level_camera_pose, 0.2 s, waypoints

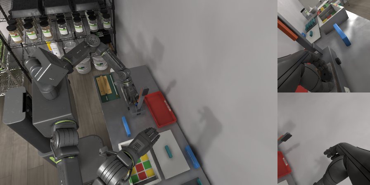R 66 635 243, 33 87 38, 57 -50 65, 81, tips 13 -10 103, 18 89 104, 3 90 105, -11 90 102, -24 88 86. L 6 1044 714, -1 100 2, -58 -2 82, 32, tips 12 -17 104, 20 -61 106, 6 -61 105, -9 -34 56, -18 -32 50. Base. Camera 1978, 5 80 59, 100 -7 0
R516659311533587538557450565081t500500500i500500500m500500500r500500500l500500500 L501761428499600502442498582032t500500500i500500500m500500500r500500500l500500500 B500500500

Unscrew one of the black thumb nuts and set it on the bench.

R517659311 L501761429500600501499499600032i500499500r500500499
